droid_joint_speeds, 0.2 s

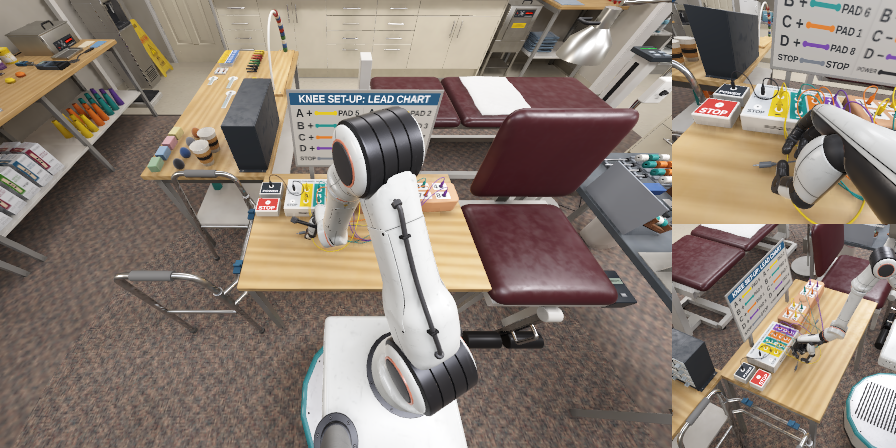R joints -25 36 129 20 -34 44, 570 266 44, 10 43 -90, 97 -23 0, 3, tips 24 49 154, 26 85 157, 8 62 105, -14 57 94, -30 55 85. Torso joints 562. Base. Head 0 54. Camera 14 158 858, 58 0 -81, 0 -100 0

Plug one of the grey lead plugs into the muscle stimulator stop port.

[0.26, 0.05, -0.01, -1.04, -0.08, 0.40, 0.98, 0.000, 0.000, 0.000, 0.000, 0.000, 0.000, 0.000, 0.000, 0.000, 0.000, 0.000, 0.000, 0.000, 0.000, 0.000, 0.000, 0.000, 0.000, 0.00, 0.00, 0.00]
